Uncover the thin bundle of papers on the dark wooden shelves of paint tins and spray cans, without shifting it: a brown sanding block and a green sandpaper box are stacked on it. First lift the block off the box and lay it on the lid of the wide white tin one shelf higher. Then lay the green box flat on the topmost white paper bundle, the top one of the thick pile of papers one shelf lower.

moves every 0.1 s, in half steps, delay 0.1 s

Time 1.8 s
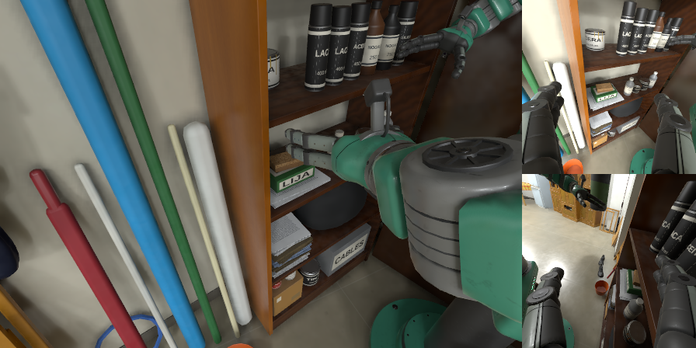C537 R605550430424530442436478574126t500425646i512574647m488574647e689487436 L526550336492529595599496509126t500575645i512426647m488426647e588509252

hold
L505508512498500499500
L512518529496500499500
L519530548492500501500
L521540564489498501500
L525550578489498501500
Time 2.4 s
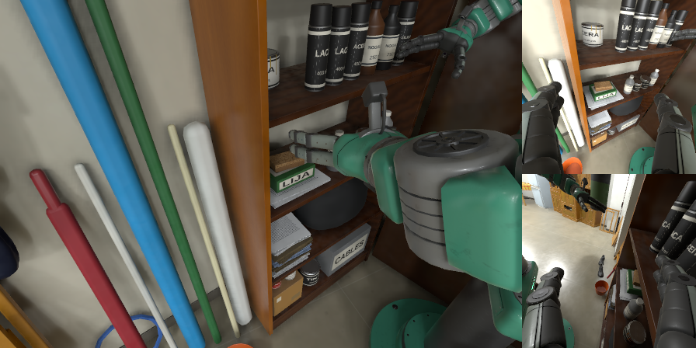C537 R605550430424530442436478574126t500425646i512574647m488574647e689486435 L530556346492534594599496510126t500575645i512426647m488426647e588508256

L522554581489496501500
L519556581490496499500
L517558581490496499500
L514562581489494501500
L508562579490494502500
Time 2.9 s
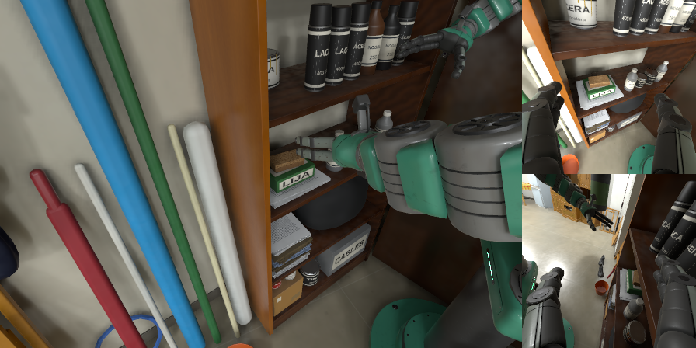C537 R605550430424530442436478574126t500425646i512574647m488574647e689486435 L534572367489542590599497513126t500575645i512426647m488426647e583512267

L502564579492492501500
L498566578492492501500
L492568576493492502500
L488570574494490500500
L483570573496488502500
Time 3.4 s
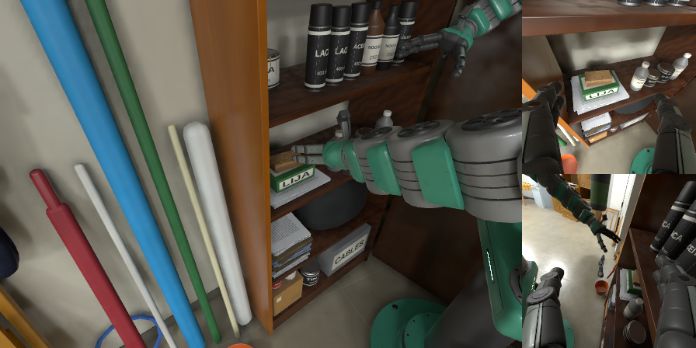C537 R605550430424530443436478574126t500425646i512574647m488574647e689486435 L533588385485547587598498518126t500575645i512426647m488426647e572521276

L481572574496488502500
L477570568496490502500
L474566560497490503500
L476556548499490502500
L481538531499492502500
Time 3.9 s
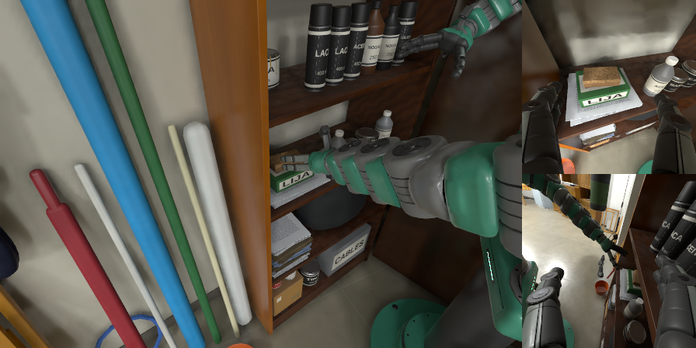C537 R605550430424530443436478574126t500425646i512574647m488574647e689487435 L528607404477549584596499527126t500575645i512426647m488426647e557543291

L487522521500494503500
L492514512
hold
hold
hold
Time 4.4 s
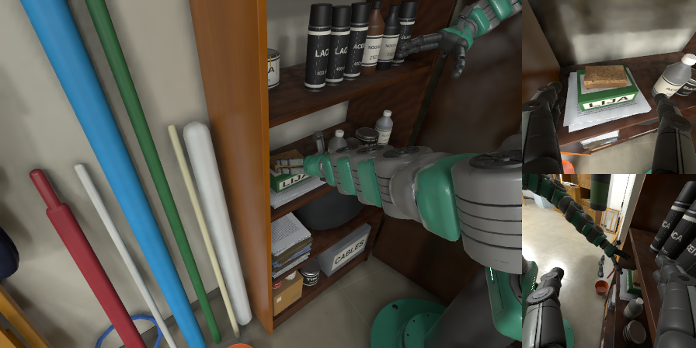C537 R605550430424530442436478574126t500425646i512574647m488574647e689487435 L526610406474548584596500530126t500575645i512426647m488426647e555547293

L496508505500498500500
L492512512502496501500e488502519
L494512519503498503500e487502523
L494508522504498501500e489508522
L493508520504496501500e491514519
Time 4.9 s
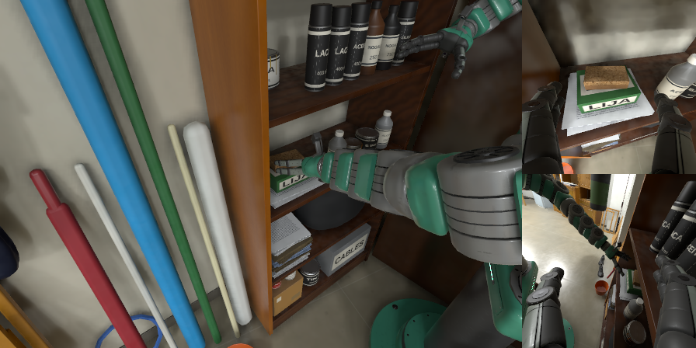C537 R605550430424530442436478574126t500425646i512574647m488574647e689487435 L524612410472547584595500531126t500575645i512426647m488426647e553548297

L485520535507494504500e484530534
L478536558512490505500e473546561
L477542565512490505500e472546571
L481536555509490502500t500499500i500501500m500501500e479536564
L481528539506492502500t500497501i500502501m500502501e485520553
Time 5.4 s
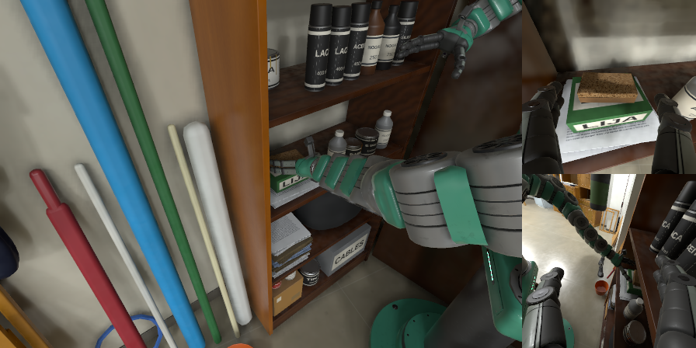C537 R605550430424530443436478574126t500425646i512574647m488574647e689487435 L519620423466539585593500537126t500575646i512426647m488426647e547558310

L485526529t500499500i500501500m500501500e486510549
L488524526t500498500e486500546
L490520526502498501500t500496501i500503501m500503501e487494548
L494514516t500498500i500502500m500502500e491494535
L498506506t500498501i500502501m500502501e497496516
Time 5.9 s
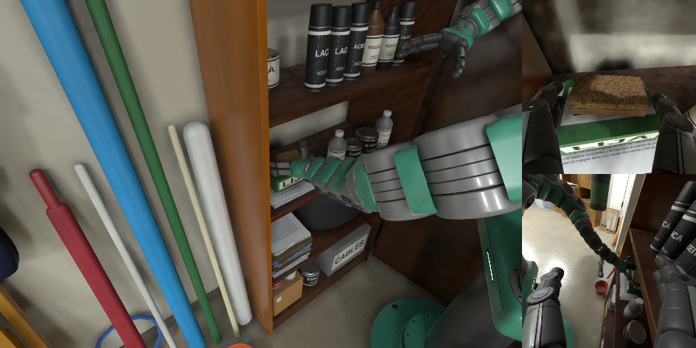C537 R605550430424530443436478574126t500425646i512574647m488574647e689486435 L517626429464537586592500539124t500571646i512429647m488429647e544559321

L497500500t500502499i500499499m500499499e499496504
Lt500501500i500499500m500499500e500498503
Lt500496501i500503501m500503501
Lt500498500i500502500m500502500
Lt500497499i500503499m500503499
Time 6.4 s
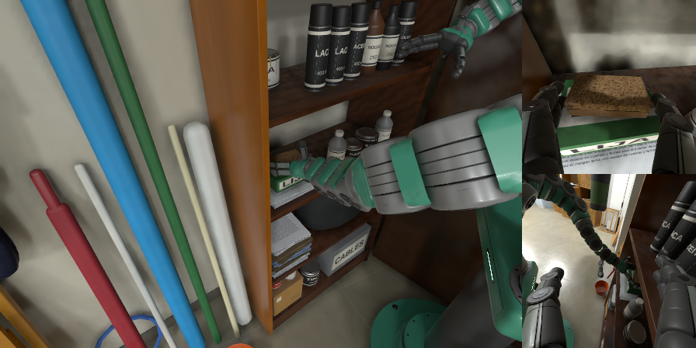C537 R605550430424530442436478574126t500425646i512574647m488574647e689487435 L516626429463537585592500539121t500569647i512431648m488431648e544558322

Lt500498499i500502499m500502499
Lt500497499i500503499m500503499
Lt500497500i500504500m500504500
Lt500497500i500504500m500504500
Lt500497500i500505500m500505500
hold
Lt500498500i500504500m500504500
Lt500500501i500501500m500501500
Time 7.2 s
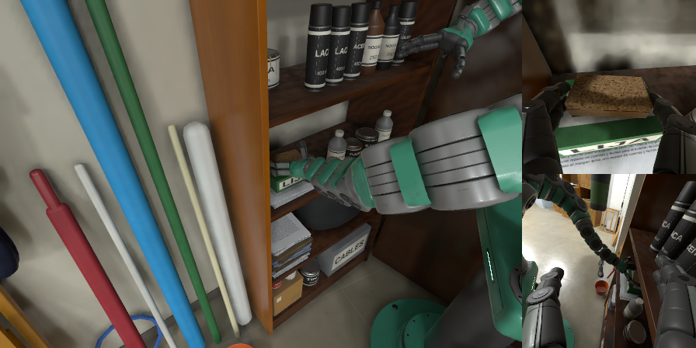C537 R605550430424530442436478574126t500425646i512574647m488574647e689487435 L516626429463537585592500539109t500565646i512439647m488439647e544558322

Lt500495502i500504501m500504501
Lt500489502i500507501m500507501
Lt500488502i500508502m500508502
Lt500488501i500510501m500510501
Li500511501m500511501
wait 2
L505486488e501476496
L510472474497502500500e505452488
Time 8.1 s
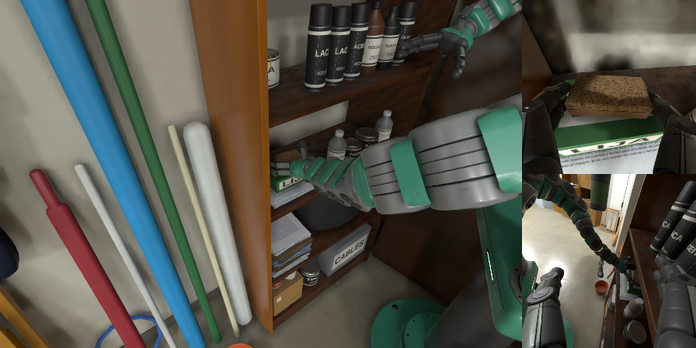C537 R605550430424530442436478574126t500425646i512574647m488574647e689487435 L516626429463537585592500539105t500562646i512440647m488440647e544558322

L514468454491506498500e510444464
L517472435488508495500
L516466418486508495500
L518456410484510494500
L518440410484508494500
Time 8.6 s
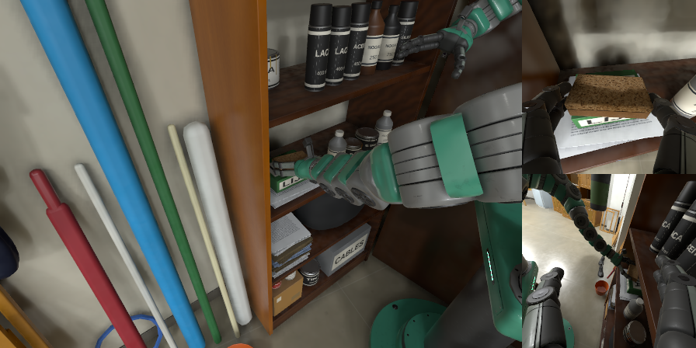C537 R605550430424530442436478573126t500425646i512574647m488574647e689487436 L520618416467544584593501536105t500562646i512440647m488440647e548545311

L520434414487506494500
L519422424488504495500
L520414432491502495500
L518406444495498496500
L517400454498496499500
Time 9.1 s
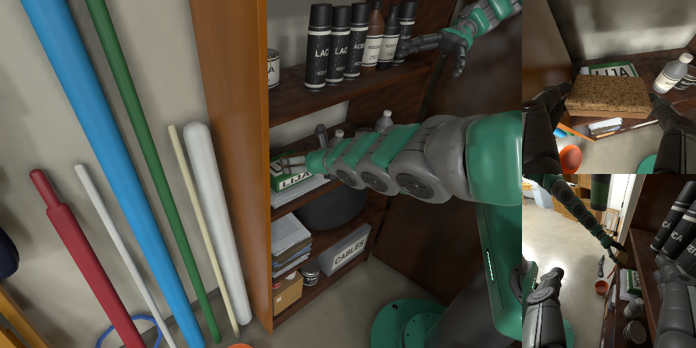C537 R605550430424530442436478573126t500425646i512574647m488574647e689487436 L525600394472554579594501533105t500562646i512440647m488440647e563529289

L515398462500494500500
L515394468503492500500
L515392471503492500500
L512394474503492500500
L510394480504492501500
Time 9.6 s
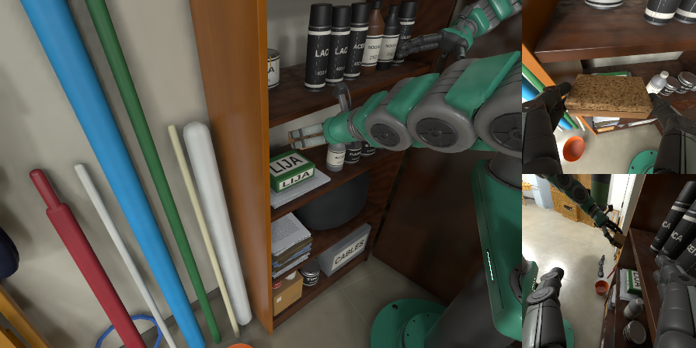C537 R605550430424530442436478573126t500425646i512574647m488574647e689487436 L529570383466554577592501540105t500562646i512440647m488440647e585509278

L501394490506492502500
L488402516509494502500
L474414544512496505500
L462432568513500506500
L456452584515502508500
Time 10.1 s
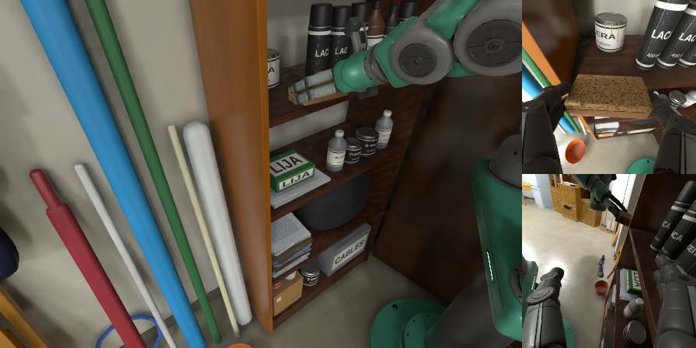C537 R605550430424530442436478573126t500425646i512574647m488574647e689487435 L526545387461549578590500545105t500562646i512440647m488440647e588499283

L452464588515502508500
L454474585513502506500
L462484568510502506500
L475490547509500505500
L487494523
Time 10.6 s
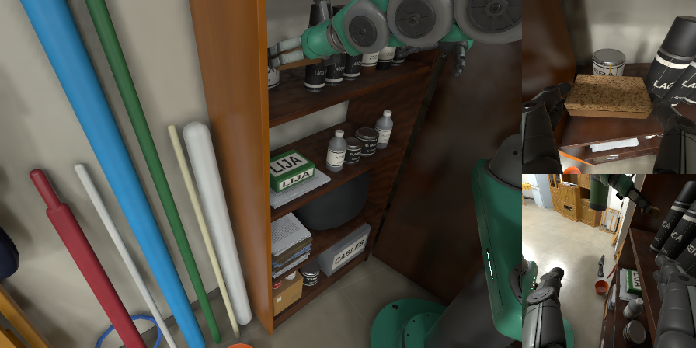C537 R605550430424530443436478574126t500425646i512574647m488574647e689487435 L516537406461540583591500542105t500562646i512440647m488440647e576500295

Le493508502
hold
hold
hold
L491500519
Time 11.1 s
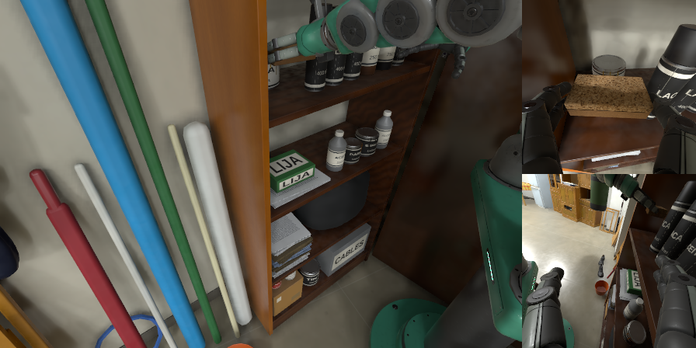C537 R605550430424530442436478574126t500425646i512574647m488574647e689487436 L514536409460537584590500543105t500562646i512440647m488440647e574501296

L481500539500502500500
L473502558
L468502570502502501500
L467500577500502503500
L465498576
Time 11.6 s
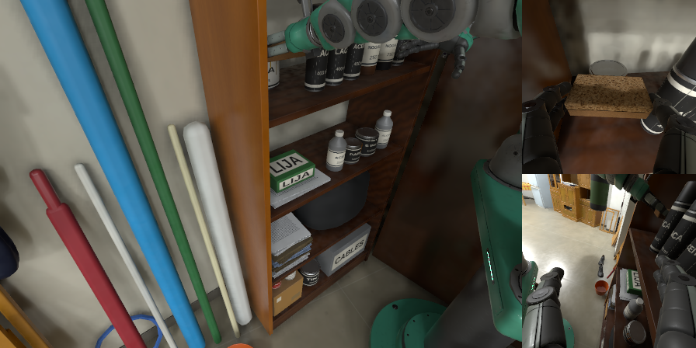C537 R605550430424530443436478574126t500425646i512574647m488574647e689487435 L508536422462537585591500541105t500562646i512440647m488440647e566503311

L468502573500500500500
L471502563500500500500
L479502545
L486504531502500501500
L489508522
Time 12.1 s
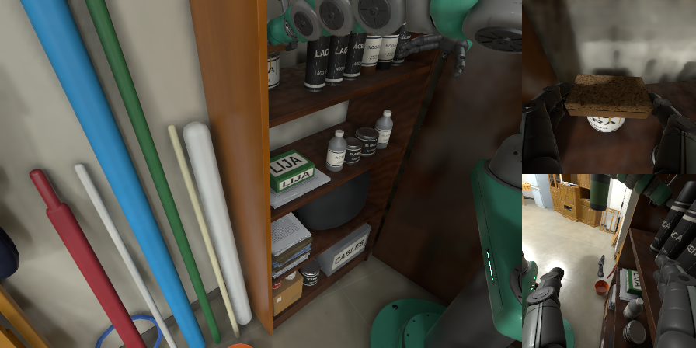C537 R605550430424530443436478574126t500425646i512574647m488574647e689487435 L501537437463538585592500540105t500562646i512440647m488440647e561506326

L490510520
L491512519
L494512516
L496508510
hold
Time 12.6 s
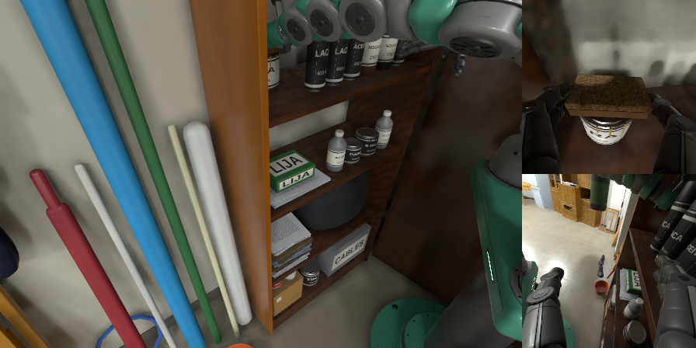C537 R605550430424530442436478574126t500425646i512574647m488574647e689487435 L499539442463537585592501540105t500562646i512440647m488440647e559508330

hold
hold
Lt500494501i500505501m500505501
Lt500501500i500500501m500500501
Li500499500m500499500
Lt500502500i500499500m500499500
Lt500502500i500498500m500498500
Lt500503500i500497500m500497500
Lt500504500i500496500m500496500
Lt500502500i500497500m500497500
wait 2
L505500488
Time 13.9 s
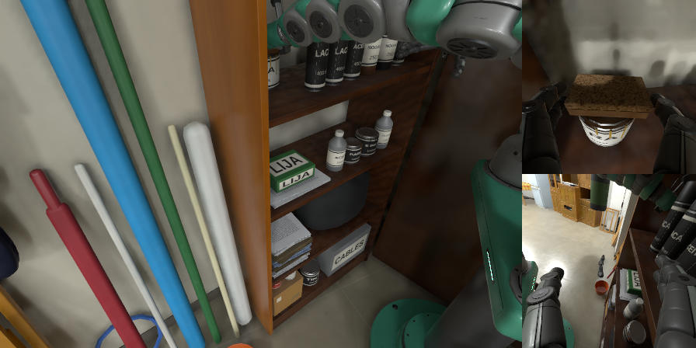C537 R605550430424530442436478574126t500425646i512574647m488574647e689487436 L499540442463537585592501540118t500568645i512433647m488433647e559508330

L512496468
L518494449
L522494439
L527498430
L530496417498500499500
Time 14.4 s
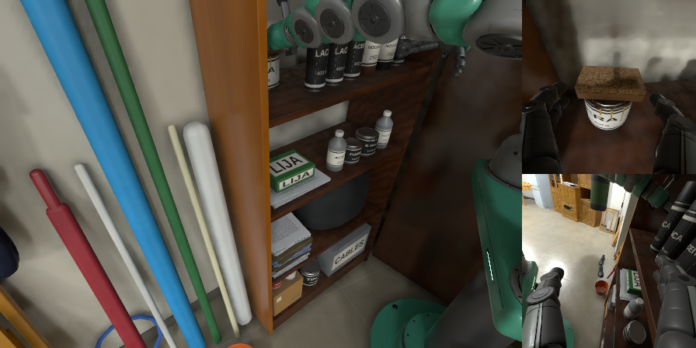C537 R605550430424530442436478573126t500425646i512574647m488574647e689487436 L502539433462537585592501540118t500568645i512433647m488433647e562506320

L535496406
L536496401497498497500
L541498402493498496500t500497500
L543494402487498494500t500493501i500503501m500503501
L548500406482496490500t500496500i500502500m500502500
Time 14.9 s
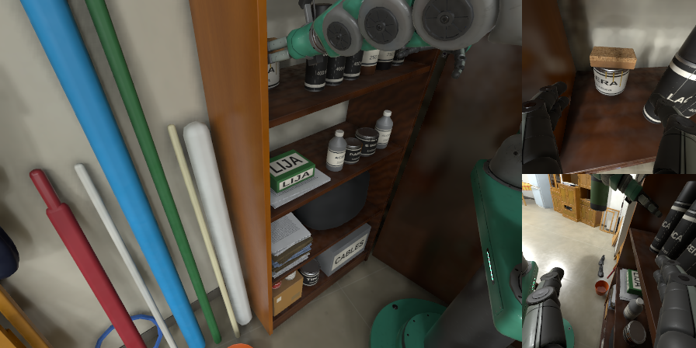C537 R605550430424530442436478573126t500425646i512574647m488574647e689487436 L513538407461540583591501542116t500567645i512433647m488433647e576500295

L549508408481494488500t500496500i500505500m500505500
L552528426481490488500i500509500m500509500
L549560453481486488500i500504500m500504500
L541582483484480488500t500499500i500504500m500504500
L532594515488478489500t500498500i500504500m500504500
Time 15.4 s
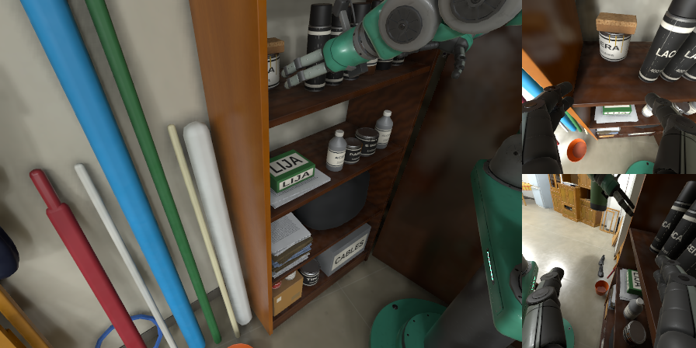C537 R605550430424530442436478573126t500425646i512574647m488574647e689487436 L526548388458556571586500551103t500561646i512441647m488441647e594491292

L525598530492476491500t500497500
L521600537494476492500t500497500i500504500m500504500
L519600538494478492500t500496500i500504500m500504500
L519600538494478495500i500504500m500504500
L518598537494476495500t500497500i500504500m500504500
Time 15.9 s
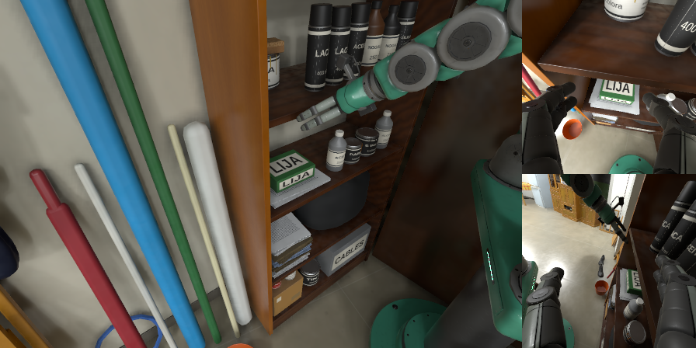C537 R605550430424530442436478574126t500425646i512574647m488574647e689486435 L531571395449564558575498567095t500558646i512446647m488446647e599488317

L521598537494476495500t500497500i500503500m500503500
L519598538494476495500t500496500i500504500m500504500
L519596538494478495500t500496500e543558645
L519594538494478495500t500496500i500504500m500504500e546566636
L518594537494478495500t500496500
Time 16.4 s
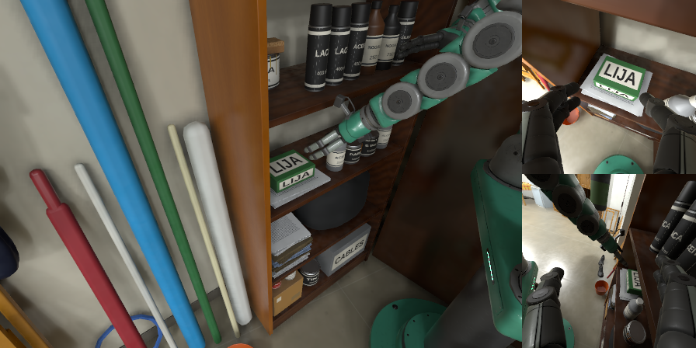C537 R605550430424530443436478574126t500425646i512574647m488574647e689486435 L536597405442569543559499581084t500553646i512451647m488451647e608498355

L516576533495480496500
L513558525495486496500t500499500i500500499m500500499
L508536512498492496500t500498500i500503500m500503500
L505518504t500499500i500501500m500501500
Lt500498500i500502500m500502500
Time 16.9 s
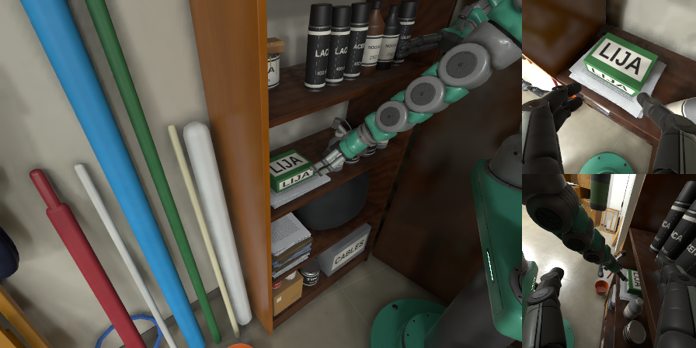C537 R605550430424530442436478574126t500425646i512574647m488574647e689487435 L539615412439573531546500589078t500549646i512454646m488454646e616513378

L500498500500500500500i500499500m500499500
hold
L499510504500502503500
L500530516503506505500
L502550528506508511500
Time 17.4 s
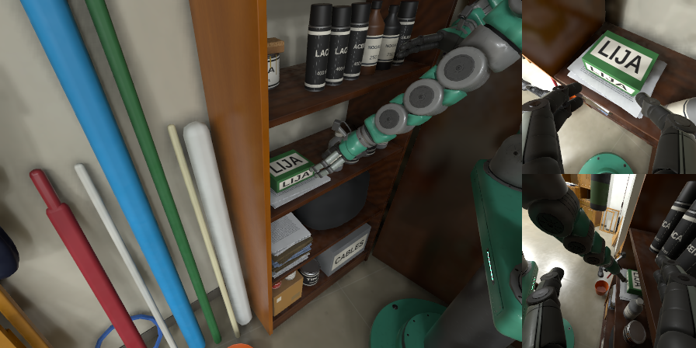C537 R605550430424530442436478574126t500425646i512574647m488574647e689487435 L539618413438572533547500588076t500547646i512454647m488454647e616516380

L501566541509512514500
L499568544508512515500e501586559
L494554540506510511500e500574551
L490542536505506507500e493556539
L481530534e481538528
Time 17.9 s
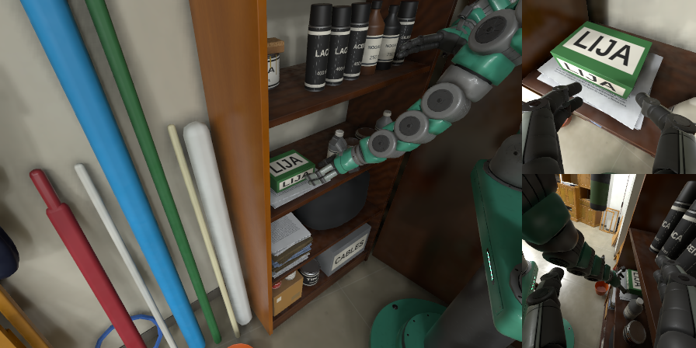C537 R605550430424530443436478574126t500425646i512574647m488574647e689487435 L538633424435563541554500584076t500547646i512454646m488454647e615534393

L474522517t500499500i500502500m500502500e475526516
L473510492t500495500i500504500m500504500e469508499
L474502466500498500500t500496500i500503500m500503500
L478500459t500493500i500505500m500505500
L479500457500496500500t500488499i500508500m500508500
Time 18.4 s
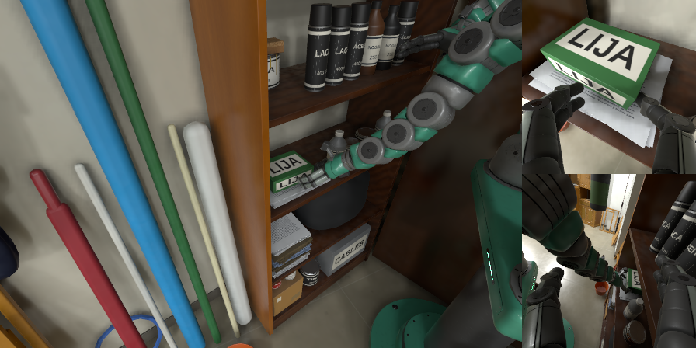C537 R605550430424530442436478574126t500425646i512574647m488574647e689487436 L532636422434563541553500585071t500545646i512457646m488457647e609536394

L479498460500496500500t500481498i500514499m500514499
L476498460498494499500t500487498i500509499m500509499
L473500461t500503500i500498500m500498500
L472502462498496499500t500507501i500497501m500497501
L468502464500496500500t500507502e469500484
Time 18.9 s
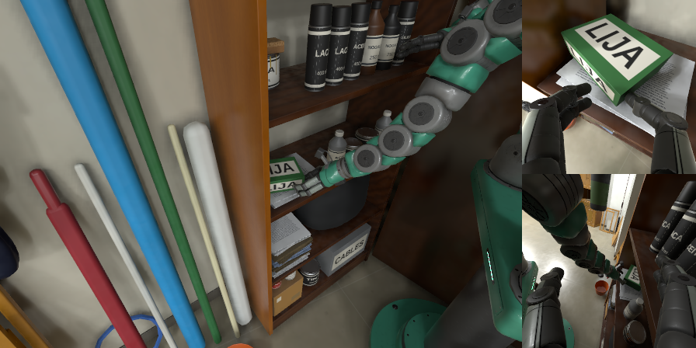C537 R605550430424530442436478574126t500425646i512574647m488574647e689487436 L525635411433564538550501586054t500536645i512465646m488465646e599534387

L465502467500494500500t500500501i500502500m500502500e471502485
L464500468500494500500t500498501e468500485
L463500473t500500499i500501500m500501500e465500482
L457500473500494500500t500491499i500504500m500504500
L457500476t500490498
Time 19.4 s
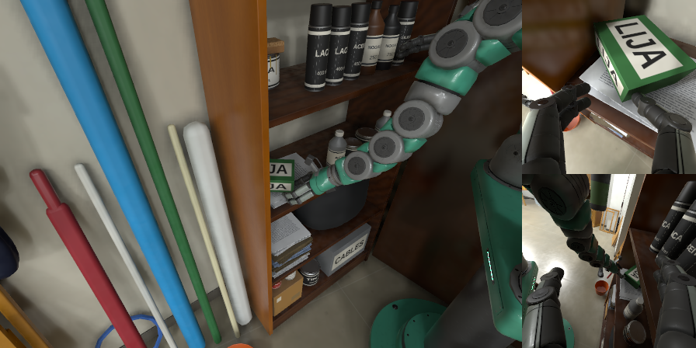C537 R605550430424530442436478574126t500425646i512574647m488574647e689487436 L516636402432564536547500588058t500542646i512467647m488467647e590534383

L462500480500494500500t500488499i500505499m500505499
L483494485t500494499i500502499m500502499
L515486492t500501500i500498500m500498500
L539474513502496501500t500506501i500493501m500493501
L546462538503492503500t500513501i500486501m500486501
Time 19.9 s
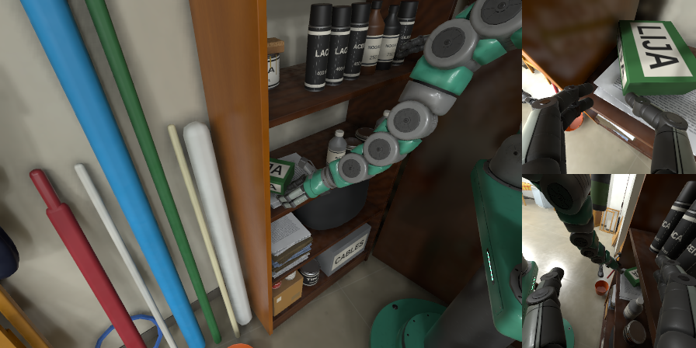C537 R605550430424530442436478573126t500425646i512574647m488574647e689487436 L515633400431564534544500590049t500534645i512468646m488468646e590531381

L542456558504490501500t500505500i500495500m500495500e598484541
L533454569504488501500t500507500i500493500m500493500e596492545
L523462565504488501500t500509500i500491500m500491500
L516472551504490501500t500515500i500485500m500485500
L509484529t500517500i500482500m500482500
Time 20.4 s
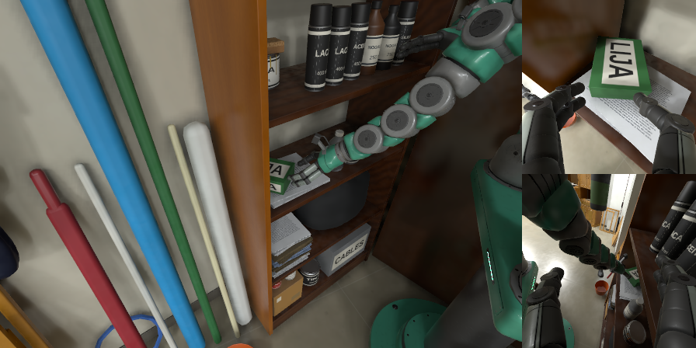C537 R605550430424530442436478573126t500425646i512574647m488574647e689486435 L523623415427562530535497594078t500549646i512453647m488453647e612529391

Lt500517500i500481500m500481500
L500498503t500519500i500484500m500484500
Lt500515500i500488500m500488500
Li500490499m500490499
Lt500504500
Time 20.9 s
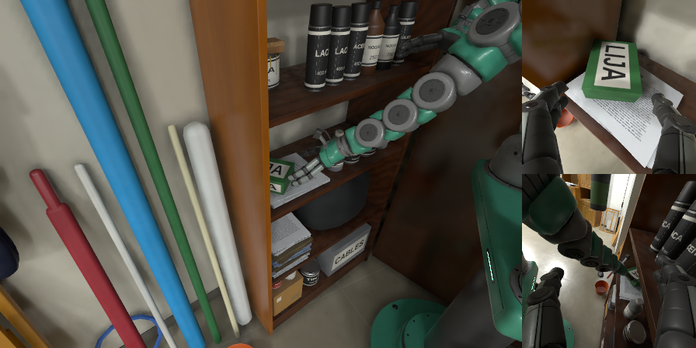C537 R605550430424530442436478573126t500425646i512574647m488574647e689487436 L524622417427562529535497594126t500574646i512429647m488429647e613529391

hold
Li500499500m500499500
L489504506502500501500
L470510516502502504500
L451516526
L435522531502504504500
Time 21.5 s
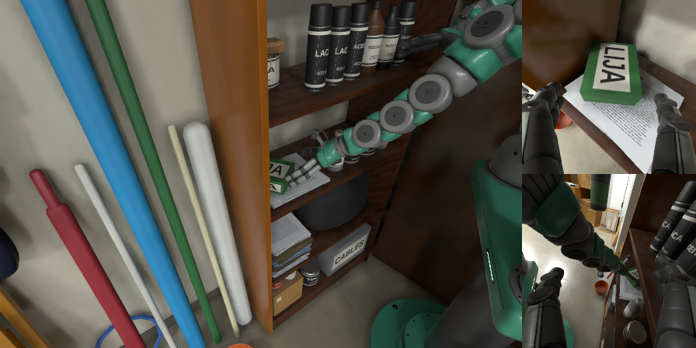C537 R605550430424530442436478574126t500425646i512574647m488574647e689487435 L519623419426560530536497593126t500575646i512426646m488426646e609532393

L434526530503504505500
L444524528503504505500
L457520518
L468518512502502501500
L477518511
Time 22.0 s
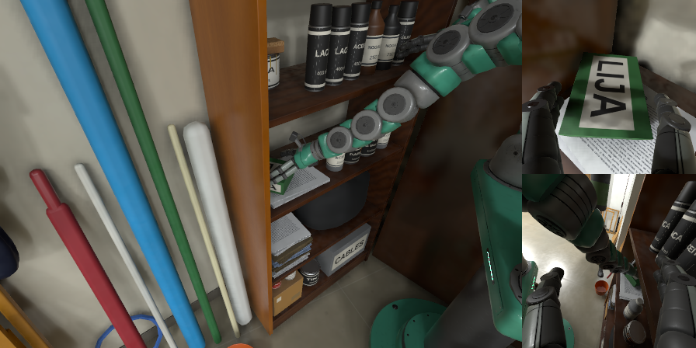C537 R605550430424530443436478574126t500425646i512574647m488574647e689487435 L505628426425557533538496593126t500575646i512426646m488426646e596540396

L479518508
L478518507e486524504
L481516507e488524505
L486514507e489518504
L493506505e493508502
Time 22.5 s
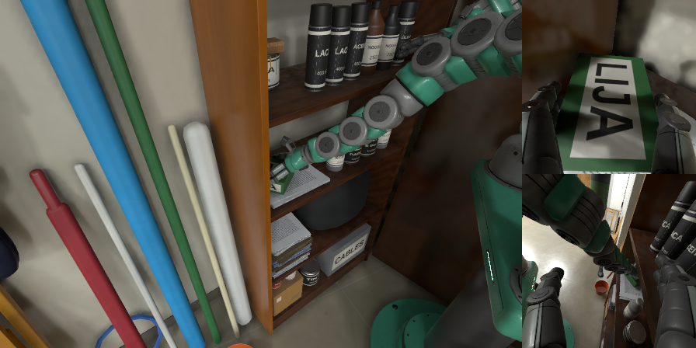C537 R605550430424530442436478574126t500425646i512574647m488574647e689487436 L500633428425557533538496592126t500575646i512426646m488424646e592545397

Lm500503502e496504502
hold
Li500506500
Lm500504501
Li500505500
Li500505500
Li500505500
Li500505500
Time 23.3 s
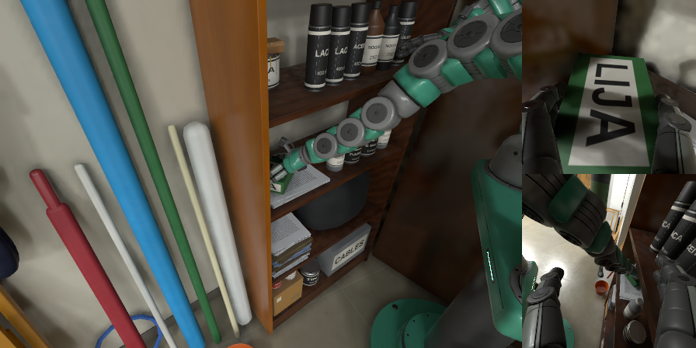C537 R605550430424530442436478574126t500425646i512574647m488574647e689487436 L499633428425557534538496592126t500577645i512436646m488425645e592545397

Li500504500
Lt500490503i500505501m500509503
Lt500481506i500512503m500516505
Lt500473507i500519503m500522506
Lt500476506i500520503m500519505
L499504502499500502500i500520502m500516504
Li500520502m500514504
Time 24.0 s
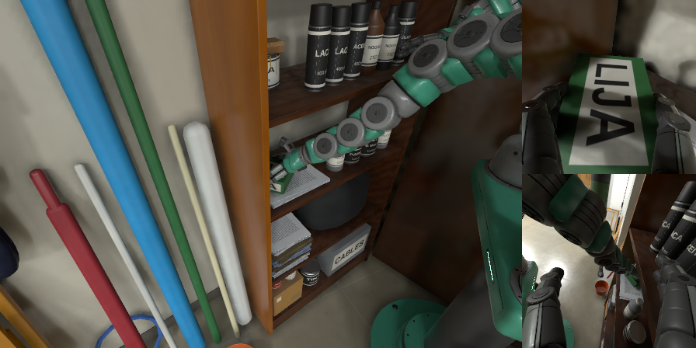C537 R605550430424530442436478574126t500425646i512574647m488574647e689487436 L499633428425557534539496592118t500570647i512438647m488432647e591545397

hold
hold
L505496504
L510488504
L518484500
L525484496
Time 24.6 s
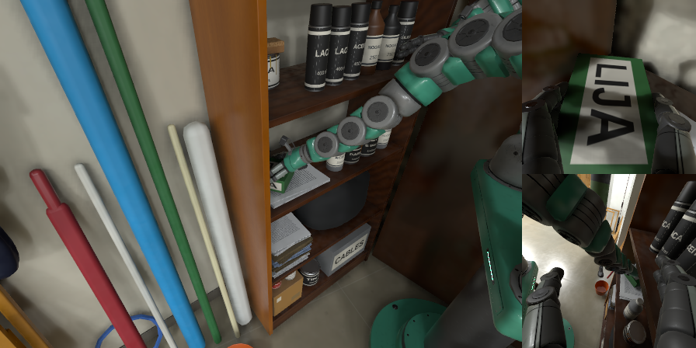C537 R605550430424530442436478574126t500425646i512574647m488574647e689487436 L500632429425557534539496592116t500570647i512438647m488435648e594544397

L528486493i500520502m500509502
L525490490t500479504i500521502m500509502
L515496492t500480503
Lt500483500i500515500m500512501
L501502498t500482500
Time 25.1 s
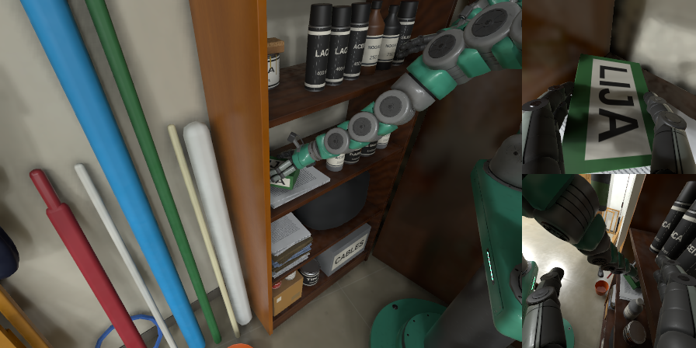C537 R605550430424530442436478573126t500425646i512574647m488574647e689487436 L506629427425557534539496592101t500561650i512445649m488441650e598541397

Lt500481500i500516499m500512500
L501502498500502500500t500479499i500518499m500513499
L498504496504500498500t500477499i500519499m500514499
L498508493511500496500t500476499i500520499m500516499
L497508492514502496500
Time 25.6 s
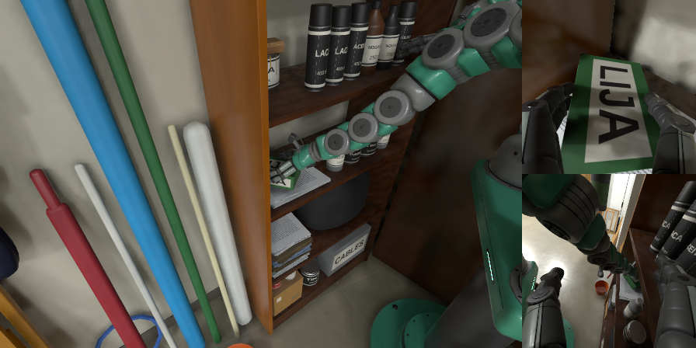C537 R605550430424530442436478574126t500425646i512574647m488574647e689487436 L505629427425557535538493592100t500562647i512446647m488443648e595539396

L498510493514502496500
L500508494511500496500t500474501m500515501
L500506494505500497500t500481501i500515500m500511501
L500504497501500498500t500494501i500505501m500504501
L500502500500500500500t500501500i500499500m500499500
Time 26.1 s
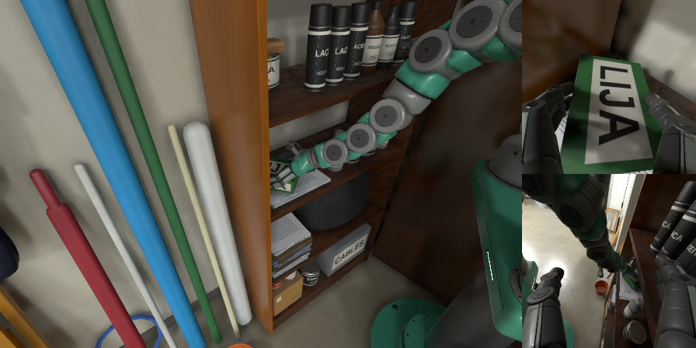C537 R605550430424530442436478574126t500425646i512574647m488574647e689487436 L505631425427555541538482591100t500562646i512446647m488443647e587538392

Lt500501500
Lt500502500i500498500m500498500
L499500502t500503500i500497500m500497500
Lt500506500i500492500m500494500
Lt500508500i500487500m500488500
Lt500512498i500488500m500488499
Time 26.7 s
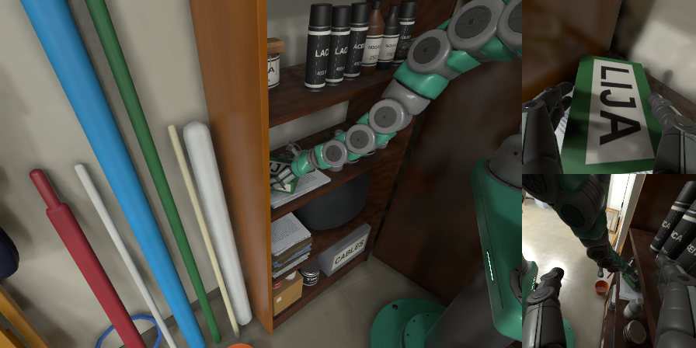C537 R605550430424530442436478574126t500425646i512574647m488574647e689487436 L505631425427555541538482591115t500568646i512437647m488435648e587538392

Lt500510498i500489500
Lt500507498
Lt500501500i500497500m500498500
Lt500498501
Lt500497501
Lt500498501
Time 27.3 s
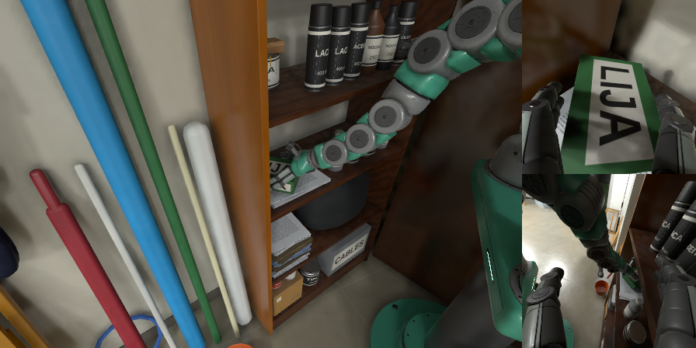C537 R605550430424530442436478574126t500425646i512574647m488574647e689487436 L505631425427555541538482591126t500576645i512426647m488426647e587538392

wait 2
L500498506496498499500
L499496513491498498500
L501496514489496498500
L502500510489496498500
L502502510487496497500
